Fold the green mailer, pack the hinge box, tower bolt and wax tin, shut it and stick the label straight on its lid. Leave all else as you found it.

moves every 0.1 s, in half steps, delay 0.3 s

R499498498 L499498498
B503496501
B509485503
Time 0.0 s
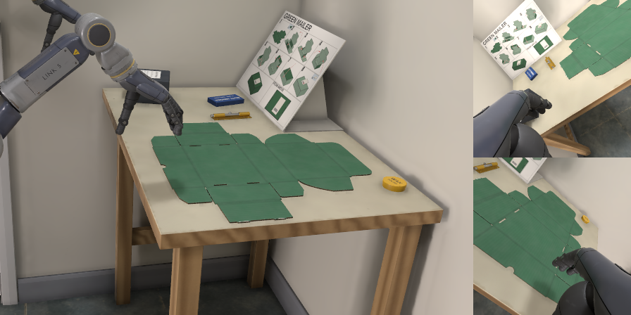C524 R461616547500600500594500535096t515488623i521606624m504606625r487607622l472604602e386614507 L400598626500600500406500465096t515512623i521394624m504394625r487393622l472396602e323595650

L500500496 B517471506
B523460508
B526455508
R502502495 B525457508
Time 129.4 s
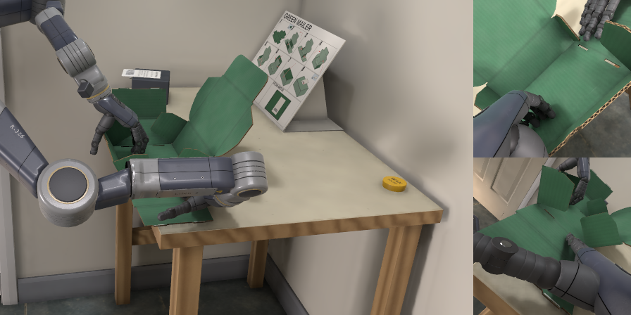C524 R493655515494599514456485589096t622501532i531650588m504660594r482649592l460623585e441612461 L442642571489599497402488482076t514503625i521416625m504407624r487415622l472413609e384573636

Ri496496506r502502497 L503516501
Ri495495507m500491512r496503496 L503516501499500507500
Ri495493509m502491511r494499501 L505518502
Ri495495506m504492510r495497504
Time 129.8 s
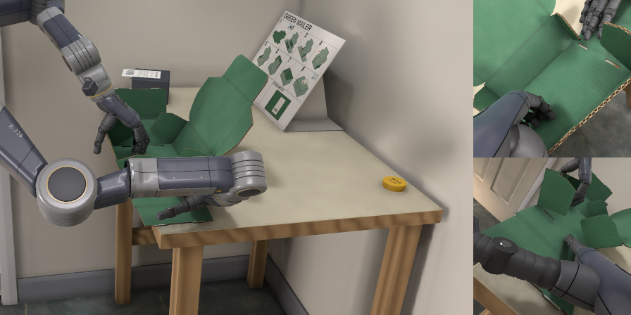C524 R493655515494599514456485588096t622501532i528647592m502659595r488650591l460623585e441612461 L442641571486599497403486482072t514500625i521418625m504409624r487415622l472413609e385573635

Ri496498503m506494508 L503518501
Ri497502498m507498504r499501499 L503518501
Ri497504495m508500500r499504494
Ri498504495m509499501
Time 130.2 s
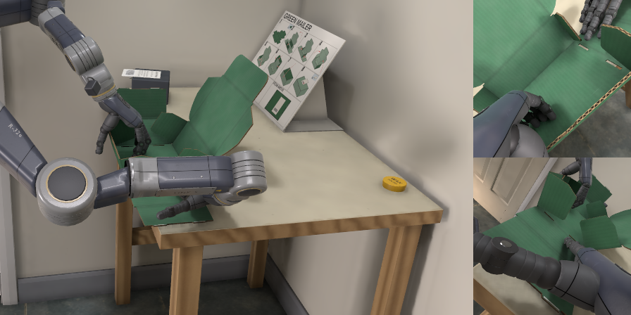C524 R493655515494599515455484588096t622501532i527645595m503657597r482647595l460623585e441612461 L443642571485599497403485482068t514499625i521420625m504412624r487415622l472413609e385574635

Ri500502496m508495506r497503494 L498516501
Ri502501499m506493510r495502496
Ri504495507m504490513r494502497
Ri502492510m501490513
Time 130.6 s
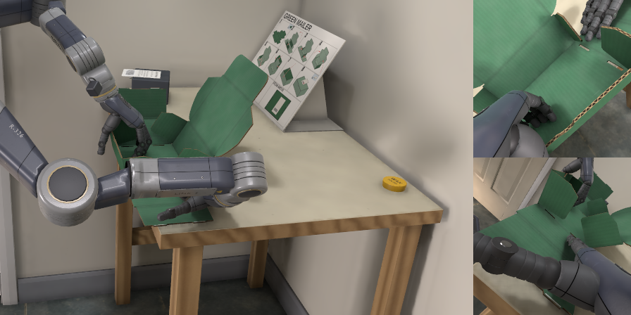C524 R494656514494599513456486589096t622501532i525650588m507661591r483651589l460623585e441612461 L444642571485599497403485482065t514498625i521422625m504414624r487415622l472413609e385574635

R499502503i501491511m499490513r499499501 L498516501500500506500
R498500501i500491512m496490513r503495508 Lt501494500i500500501m500497502r500503500l500502500
R500492500i500491510m495490513r504493510 L501516502r500504500l500504500
R500484500i500490511m494489512r504494508 L503516503499498507500r500504500
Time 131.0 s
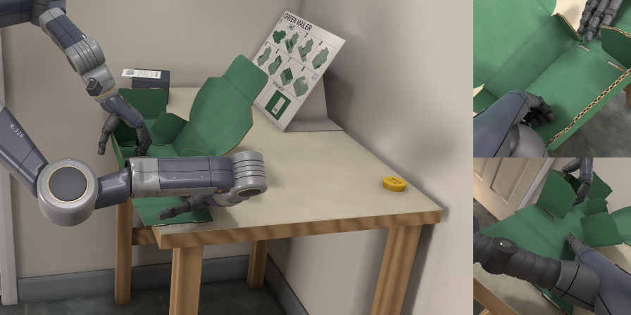C524 R493655515494599513456486589096t622501532i527647592m507659594r478652587l460623585e441612461 L444642571485599497403485482065t514498626i521422625m504414624r487415622l472413609e385574635

R495470493495502498500i501493508m494489512e498490484 L501516504
R490454485499508498500i501494506m496492508e492492469 L501516502500500506500
R478434478504512500500i500501499m501496505 L501516502500500506500
R467420472509518505500i500504495m504503497
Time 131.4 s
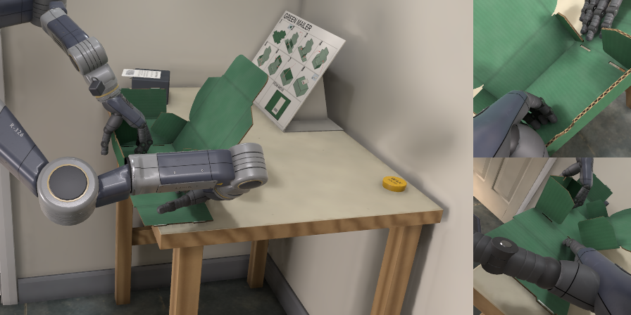C524 R493651514494599511457487589096t622501532i527639602m501651605r482645597l460623585e441611459 L445642571484599496403484482057t515493625i521426625m504418624r487419622l472417609e385574635

R463424483513518506500i499506494m504505495 Lt500494499i500501500m500497501r500505500l500504500
R463440504515514505500i500504496m503505494
R466468544518506508500i500502498m502504496 Lt500493499m500498501r500505500l500505500
R468494577518500508500m501502498e494526524 L496516501
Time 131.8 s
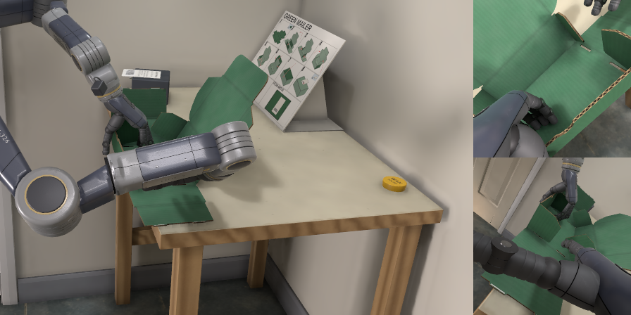C524 R485634510494598520469479593096t622501532i527642598m503651605r482645597l460623585e435614450 L446642571483599496403483482052t515491625i521427625m504420624r487421622l472419609e386574635

R474506579516496507500e498522527
R483506559513496506500 Lr500501500
R491504532
R496502510503500501500
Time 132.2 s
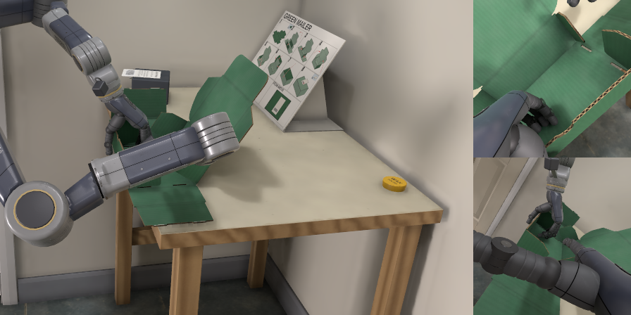C524 R479632524489594532470466589096t622501532i527643597m504653602r482645597l460623585e432619453 L446642571483599496403483482047t515487624i521429624m504421624r487425622l472423609e386574634

R499500503502500499500
R500500500
R498502501
R497504514502500499500
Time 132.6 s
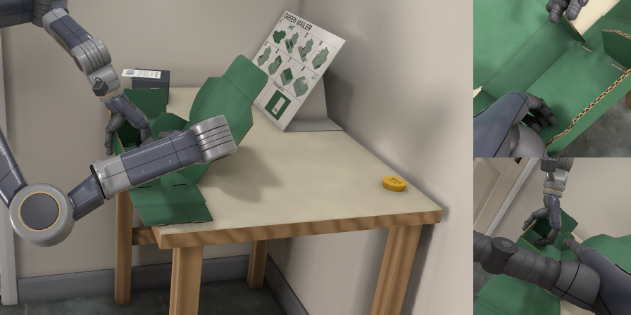C524 R478632527488593534470464588096t622501532i527643597m504653602r482645597l460623585e432620455 L446642571483599496403483482047t515487624i521429624m504421624r488425622l472423609e386574634

R496510532504500500500
R492518555508500503500
R489524575510500504500
R489528575510500503500
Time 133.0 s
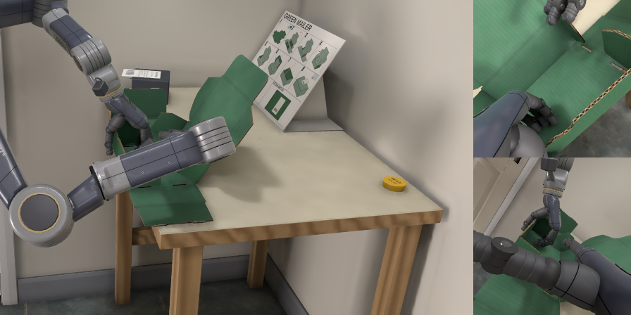C524 R478633530488593536470462588096t622501532i527643597m504653602r482645597l460623585e432622457 L446642571483599496403483482047t515487624i521429624m504421624r488425622l472423609e386574634

R490530562507500501500e500512526
R494530539505500502500e497508514
R495530515
R494524502
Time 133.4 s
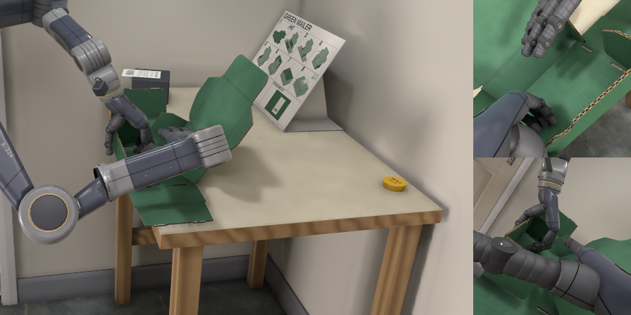C524 R476639546486590542471456585096t622501532i527643597m504653602r482645597l460623585e432625464 L446642571483599496403483482047t515487624i521429624m504421624r488425622l472423609e386574634

R490516496
R486512491
R483510490l500499501
R480510488 Lt500493500i500505500m500501501r500505500l500505500
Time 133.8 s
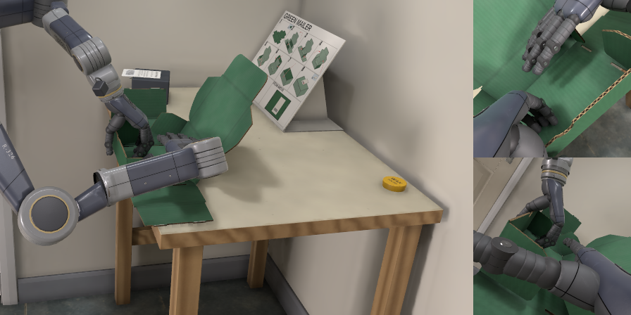C524 R474644547486589543471454584096t622501532i527643597m504653602r482645597l460623585e430627465 L446642571483599496403483482047t515487624i521429624m504421624r488425622l472423609e386574634

R480510488l499498501
R480510488 Ll500505500
R480512488l499500500
R480512488l500500501 Lt501500500i500500501
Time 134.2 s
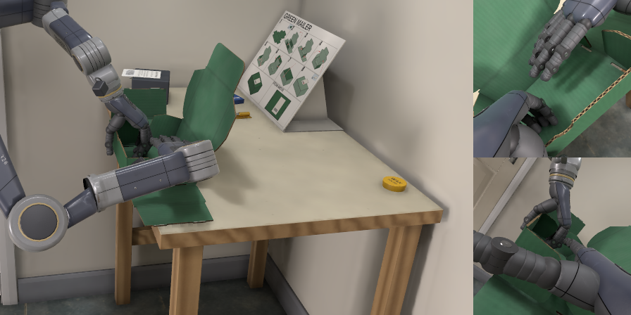C524 R471645545486589543471454584096t622501532i527643597m504653602r482645597l460622586e426630463 L446642572484599496403483482042t515483624i521431625m504422624r488429622l472427609e386574634

R483512490501500502500l502498503 Lt500502500i500498501m500499502
R489514494502500499500l502498503 Lt500503500
R494514496500500496500l502500501
R496516500500500494500l501502498 Lt500502500i500497500
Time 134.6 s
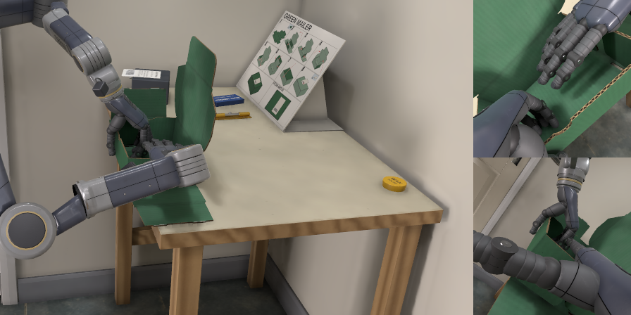C524 R467647543487589544471454584096t622501532i527643597m504653602r482645597l460622587e422633462 L446642572484599496403483482040t515483624i521434625m504422623r488430622l472429609e386574634

R496520501500500496500l500504495
R495520504500500496500l499503496 Lm500498502
R493522505l497503496 Lt500499500i500490501m500500502r500493500l500491500
R491522506l496503496 Lr500492500
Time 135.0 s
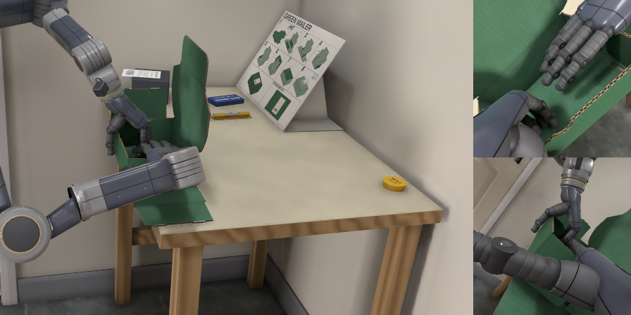C524 R467647543490589545470454584096t622501532i527643597m504653602r482645597l462622587e421634462 L446642572484599496403483482042t515486624i521433624m504423623r488430622l472429609e386574634

Rl495502496 Lt500498500i500490501
R493524503l496502496 Li500489501
Rl499503496 Li500488501m499500502
R492522501l502503496 Li500488501
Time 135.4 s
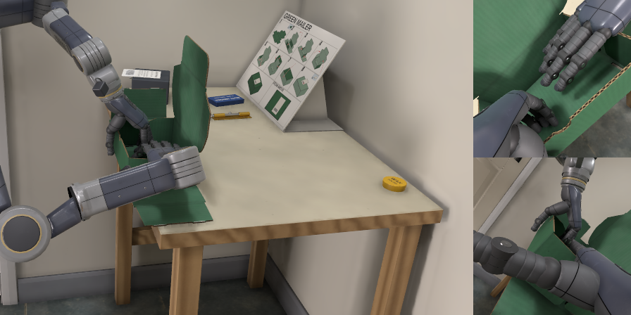C524 R468648543490589544470455584096t622501532i527643597m504653602r482645597l457625583e421633462 L446642572484599496403483482043t515485624i521430624m504423624r488423622l472420609e386574634

Rl505504495 Li500487501m499500502
Rl507504495 Li500487501m500500502
R500500500500500500500l506503495 L500500500500500500500m500500503
Rl503501498 Li501487501
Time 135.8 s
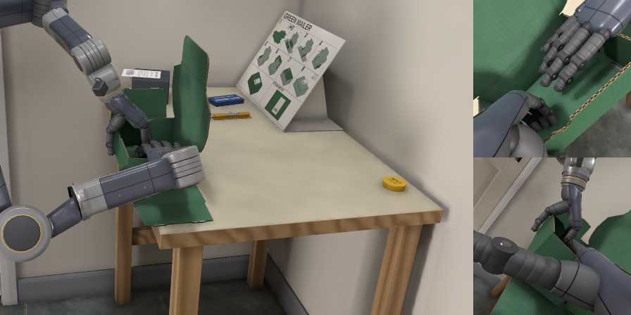C524 R468648543490589544470455584096t622501532i527643597m504653602r482645597l459627580e421633462 L446642572484599496403483482044t515484624i521427624m504423624r488422622l472420609e386574634

Rl497499502
Rl491498501 L496504500
Li500498500
R496510500502500499500l492496504 L493510499500500504500i500500501m500499500
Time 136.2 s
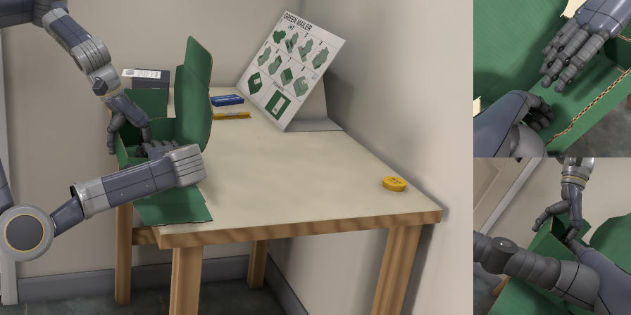C524 R468647543490589544470455584096t622501532i527643597m504653602r482645597l463628579e422633462 L447641572485599496403484482049t515484624i521416626m504423627r488422622l472420609e386574635

R492524501l497491510 L487520499499500509500t500500501i500501501
R490528502501500497500l501492510 L485526500500500511500i500503500m500498499
Rl507493509 Li500505500m500499499
Rl509496505 Li500507500m500500499
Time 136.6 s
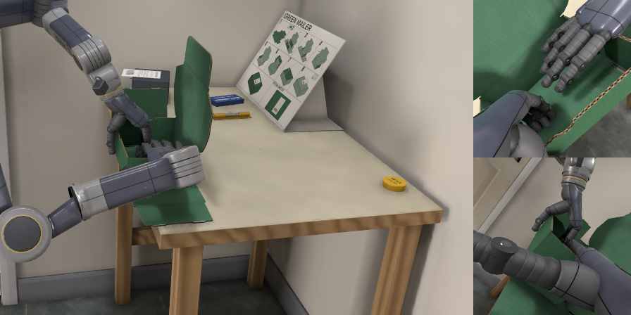C524 R468648544491589545470454584096t622501532i527643597m504653602r482645597l454622586e421634462 L446641572484599496403484482050t515484624i521415626m504423627r488422622l472420609e386574635

Rl509500500 L487526499t500500499i499508500
Rl508506494 Li499509500
Rl504508492 L487524499t500507499i499503501m500495500r500494500l501497500
Rl498508491 L485520500t500506500
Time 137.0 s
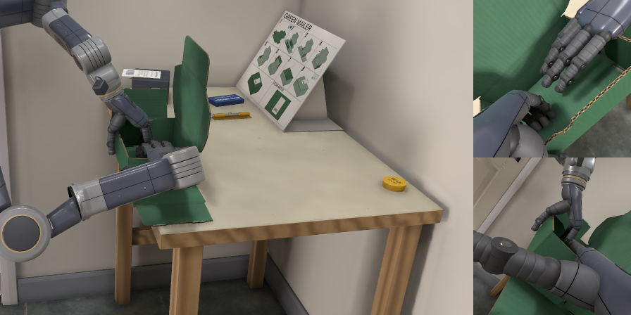C524 R468648544491589545470455584096t622501532i527643597m504653602r482645597l464618591e421634462 L447641572485599496403484482050t515484625i521416625m504422626r488422622l472420609e386574635

Rl491505492 L485512500m500495500l501497500
Rl491502496 L487504501502500510500l500497500
R489526500l491500498 L487488501502500506500
R489526500l492495504 L487464501502500499500i500505500e496474501
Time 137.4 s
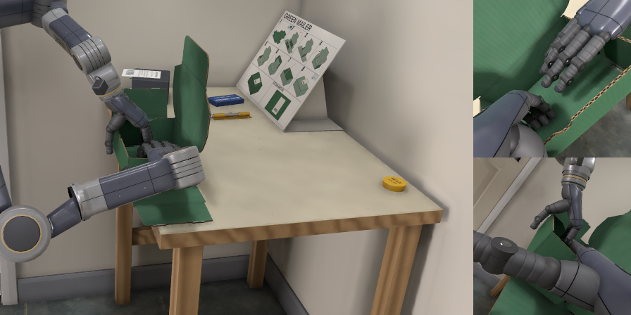C524 R468648544491589545470455584096t622501532i527643597m504653602r482645597l463627581e421634462 L446641571484599496403483482059t515489624i521414626m504418626r487417622l473417609e386574635

Rl496492508 L491436499503500490500i500500499e490458506
Rl502492510 L491420499504500483500i500498499e483456511
Rl509496506 L486418508503508480500e466462522
Rl509499504 L482424525501520480500e440470539
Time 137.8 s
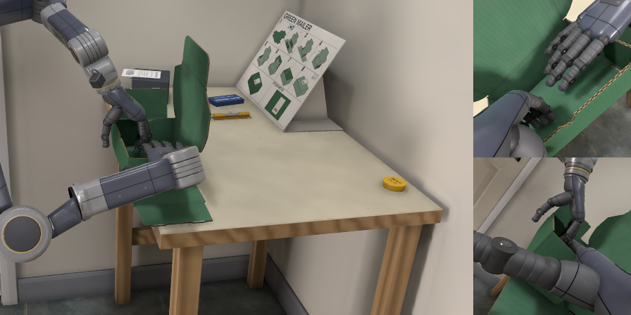C524 R468648544491589545470455584096t622501532i527643597m504653602r482645597l453622584e421634462 L444631572488599498402488482057t515490624i521419626m504417625r487416622l473414609e384569636

Rl509500502 L478436543499532481500
Rl508502499 L472450559496544484500
Rl504504495 L467458569495552487500
Rl498503496 L466460572497554486500
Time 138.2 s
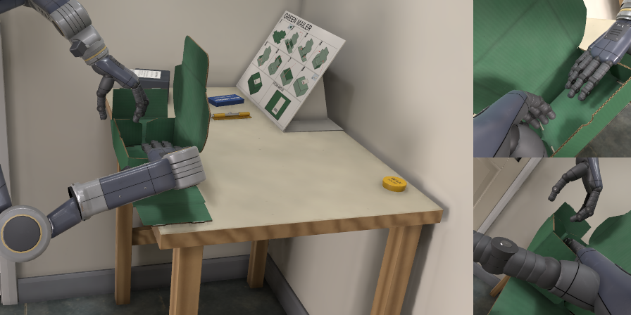C524 R468648543491589545470455584096t622501532i527643597m504653602r482645597l463620589e421634462 L441617577502600499400502496058t515490624i521417625m504417625r487416622l473414609e371562644

Rl491502497 L468460571497554486500
Rl491502496 L470462570497554486500
Rl491502496 L474468560497546486500
Rl491501496 L482476542498534490500e470538499
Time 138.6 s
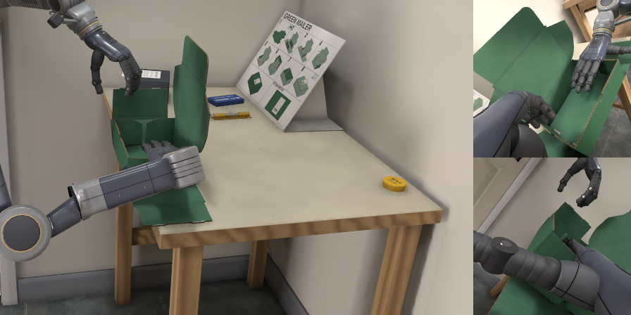C524 R468648544491589545470455584096t622501532i527643597m504653602r482645597l464622587e421634462 L434607593511599493407513535058t515490624i521417625m504417625r487416622l473414609e344571653

Rl494502496 L489486522500522496500
Rl500503496 L496496506
Rl508505496
Rl508504495
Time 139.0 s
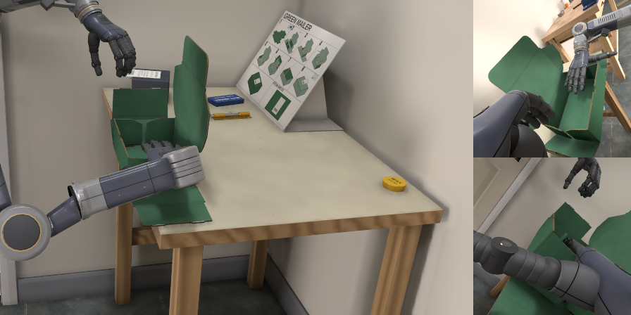C524 R468648544491589544470455584096t622501532i527643597m504653602r482645597l453623584e421633462 L430602603516598487421521558058t515490624i521417625m504417625r487416622l473414609e335581654

Rl508504495
Rl508500499
Rl506494507
Rl500492510 L500500500500502500500
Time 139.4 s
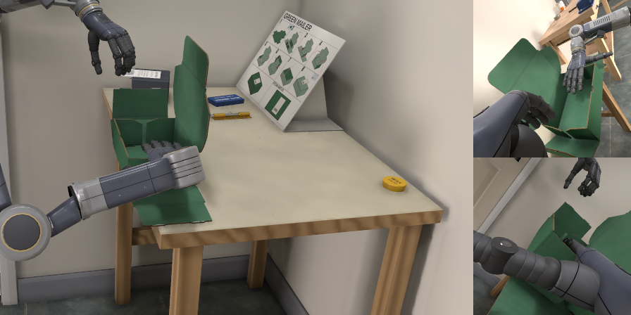C524 R468648544491589544470455584096t622501532i527643597m504653602r482645597l462628578e421633462 L430602603516598487421520558058t515490624i521417625m504417625r487416622l473414609e335581654

Rl492495506 L501504508497508499500
Rl492496505 L504508520497518497500
Rl492496504 L506512532494530496500
Rl493495504 L510516541491540495500
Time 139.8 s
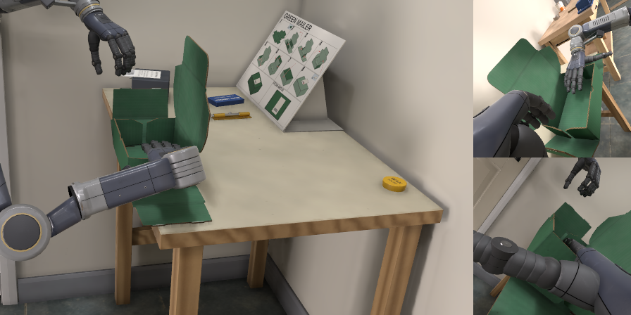C524 R468648544491589544470455584096t622501532i527643597m504653602r482645597l464622586e421633462 L431602604516598486423521560058t515490624i521417625m504417625r487416622l473414609e336582654

Rl496499501 L511520545491544495500
Rl501504497 L510520548491544495500
Rl507508492 L510520546493544494500e555504493
Rl508505496 L509526539493540494500e555496493
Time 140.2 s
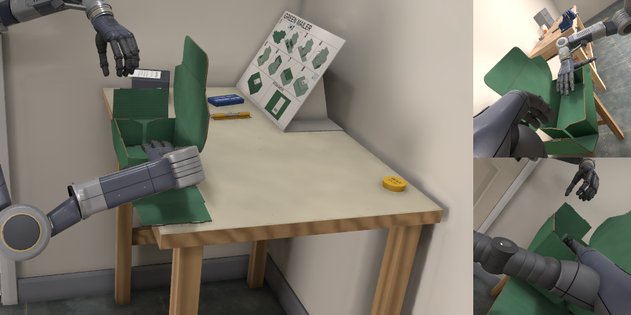C524 R468648544491589544470455584096t622501532i527643597m504653602r482645597l454619589e421633462 L433606614514596475447528580058t515490624i521417625m504417625r487416622l473414609e342591652

Rl508504495 L509542527497528497500
Rl507504495 L506556515499516498500
Rl503503495 L500566504
Rl497500499 L497572499
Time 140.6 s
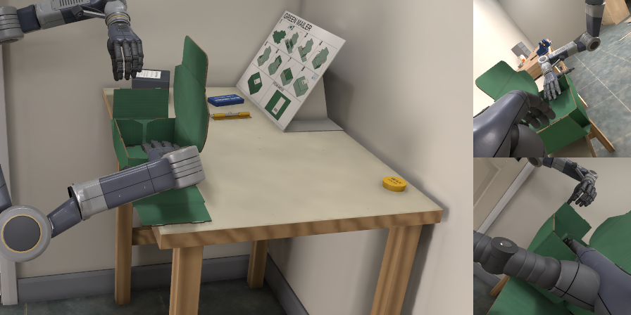C524 R468648544491589544470455584096t622501532i527643597m504653602r482645597l463625584e421634462 L434612621510594467469534589058t515490624i521417625m504417625r487416622l473414609e352593650

Rl491500499 L499572498e496530491
Rl491502496 L502564495e497522493
Rl491501496 L504538488
Rl492501496 L506510478
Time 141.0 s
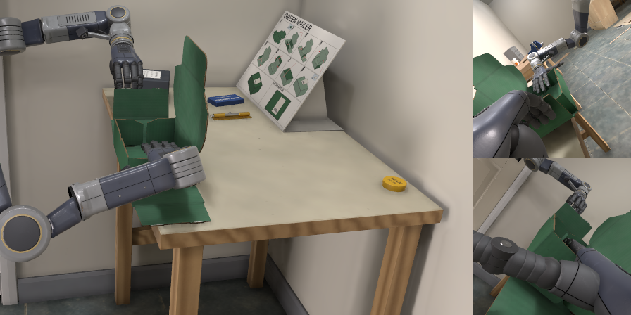C524 R468648544491589544470455584096t622501532i527643597m504653602r482645597l462625582e421634462 L434628621509594467471534590058t515490624i521417625m504417625r487416622l473414609e353600647

Rl496498501 L510488470
Rl503495507 L509474464
Rl510494510 L512470461
Rl510494509 L513474458
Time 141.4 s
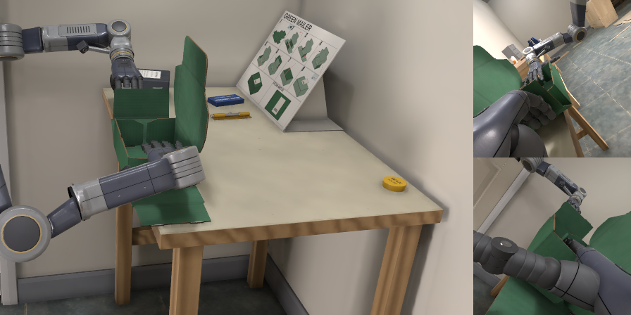C524 R468648544491589544470455584096t622501532i527643597m504653602r482645597l452627578e421634462 L436631616509594467471534590058t515490624i521417625m504417625r487416622l473414609e353602646

Rl510494507 L513482456e513492499
Rl508495506 L513486456
Rl504499502 L513492458
Rl497502498 L513496458
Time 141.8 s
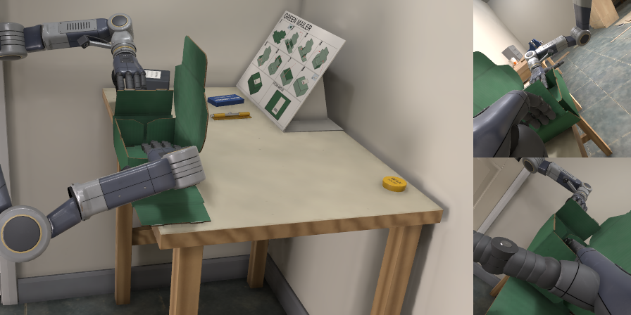C524 R468648544491589544470455584096t622501532i527643597m504653602r482645597l465619589e421634462 L439626607509594468471534590058t515490624i521417625m504417625r487416622l473414609e355601646

Rl490506492 L513500458
Rl490504494 L512502461i501498501
Rl490505492 L512506461e513502495
Rl492503493 L510512461e513502495
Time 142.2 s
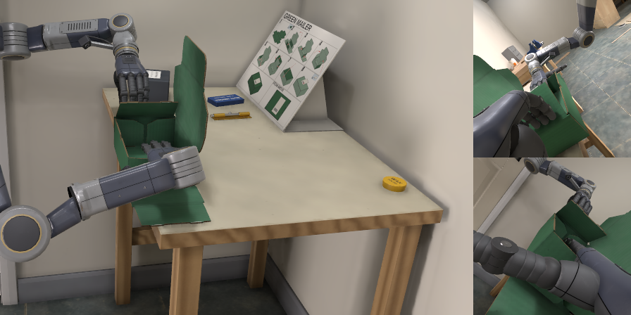C524 R468648544491589545470455584096t622501532i527643597m504653602r482645597l463621588e421634462 L441625600509594468471534590057t515490624i521418625m504418625r487416622l473414609e358601645

Rl496502496 L509516464m500497500e514506492
Rl503499502 L509520468503500501500i500501499e514504492
Rl509499504 L506518478505500502500
Rl509499504 L503514486505500502500m500499501
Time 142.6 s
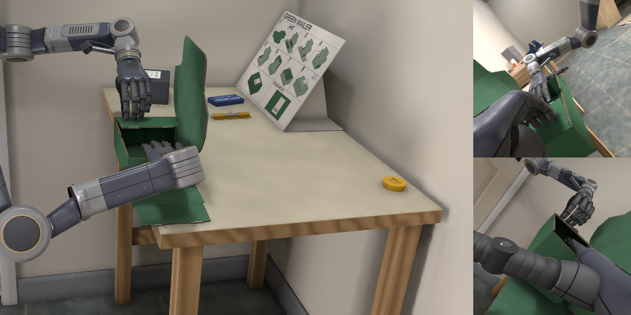C524 R468648544491589544470455584096t622501532i527643597m504653602r482645597l453626579e421634462 L444627591509594467471534590058t515490624i522416626m504417625r487416622l473414609e361602644

Rl509498504
Rl508496506 L499502498502500499500
Rl504493508 Lm500501500
Rl498495505
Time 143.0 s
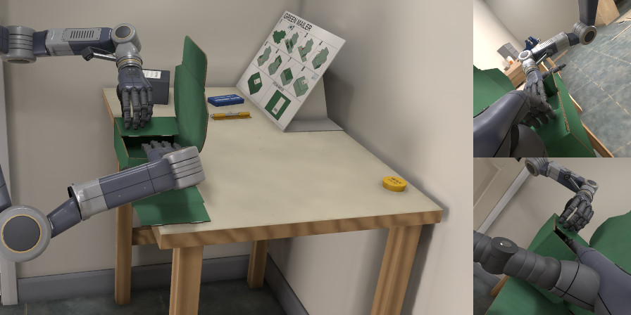C524 R468648544491589545470455584096t622501532i527643597m504653602r482645597l463625583e421634462 L445630588508595470471531590059t515490624i522417625m504415625r487416622l473414609e363602643

Rl491500499 Lm500502500
Rl491502496
Rl491502495 L500502500501500502500t500492500i499508500m501500500r500508500l500508500
R491522499l492502495 L502504499503500503500t500488500i499513500m500499500r500512500l500513500
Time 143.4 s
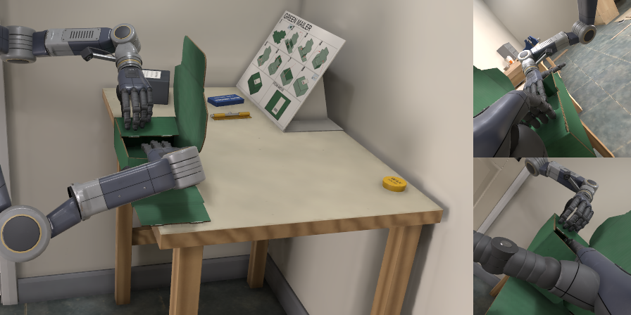C524 R468648544491589545470455584096t622501532i527643597m504653602r482645597l461621588e421634462 L445630588509595470471531591059t515490624i522417625m504415625r487416622l473414609e363602643

R491518499l496504494 L502510499506502504500t500488500i500508501m500499500r500512500l500512500
R491512499l502502498 L502514499509502505500t500497500i500499500m500501500r500509500l500508500
R492508501l509499503 L501518497512502508500t500495499i500501499m500503499r500497500l500496500
R492506501l509499504 L500520496515502511500
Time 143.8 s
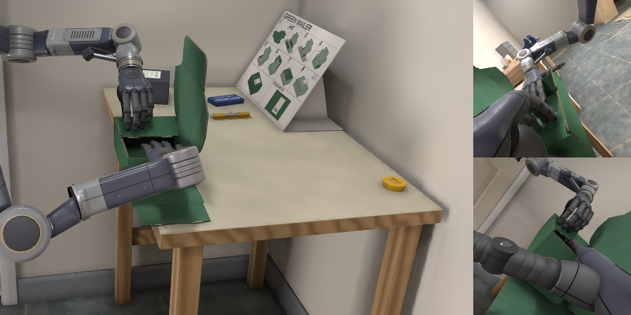C524 R468648544491589544470455584096t622501532i527643597m504653602r482645597l453623582e421634462 L445631588507596472471529591048t515482625i521424626m504415625r487426622l473426609e364601643

Rl509498504 L499520498518502512500t500494499i500504500m500504500r500498500l500496500
R495506498l508498504 L498520501520502513500i500504500
Rl504497504 L499524503523502514500m500503500l500502500
Rl497498502 L497524503522502513500t500497500i500504500m500503500r500503499l500503500
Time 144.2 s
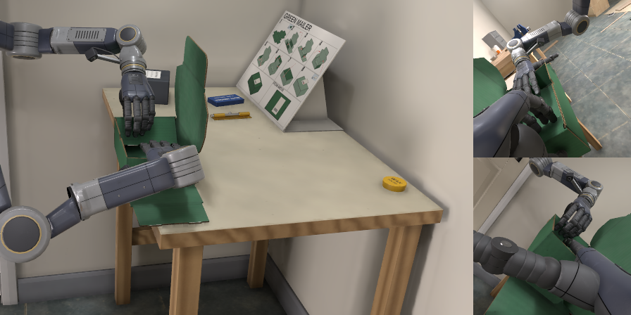C524 R467648544491589545470455584096t622501532i527643597m504653602r482645597l463623585e420634462 L445635589499598483471516594043t515480624i521425625m504418625r487424622l472423609e368598642

Rl491500499 L496522506520502512500t500497500r500501500l500503500e521478494
Rl491502496 L497518508516502509500t500497500i500504500m500502500r500501500e517480495
Rl491501496 L496514506510500504500t500497500i500504500m500502500l500502500e512486497
Rl492501496 Lt500497500m500502500r500501500l500502500e504498499
